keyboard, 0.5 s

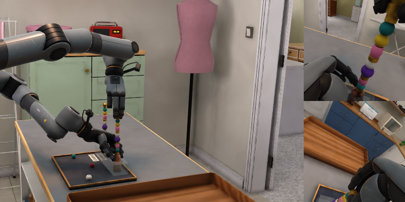R -103 414 1501, -1 100 0, 10 0 -99, 8, tips 17 35 123, 25 59 124, 6 60 124, -13 42 56. L -109 576 1507, 54 70 -47, -56 -12 -82, 10, tips 17 -27 123, 25 -63 125, 6 -45 64, -14 -43 56. Base. Camera 640, 1 23 97, 100 -4 0

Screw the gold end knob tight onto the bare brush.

R> e10 x8 thumb -1 -6 2 index 1 3 0 middle 0 2 1 L> x10
